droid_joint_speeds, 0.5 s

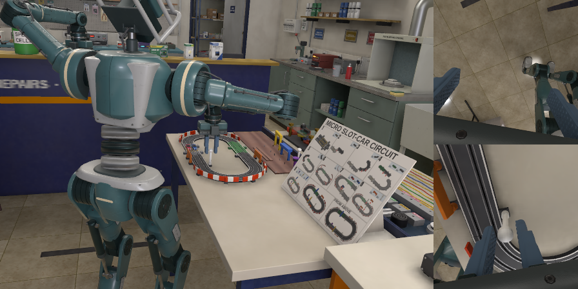R joints 71 64 -91 142 -109 86 44, 272 -212 65, 0 0 -100, 57 -82 0, 26. L joints 13 129 -9 107 128 -85 8, 326 445 320, 0 0 -100, 0 -100 0, 110. Torso joints 431. Base. Camera -1078 -675 581, 90 29 -33, 33 -94 6

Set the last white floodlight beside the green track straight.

[0.35, 0.00, 0.19, 0.00, 0.50, 0.19, -0.03, 0.76, 0.00, 0.00, 0.00, 0.00, 0.00, 0.00, 0.00, 0.00, -0.001, 0.000, 0.000, 0.000]
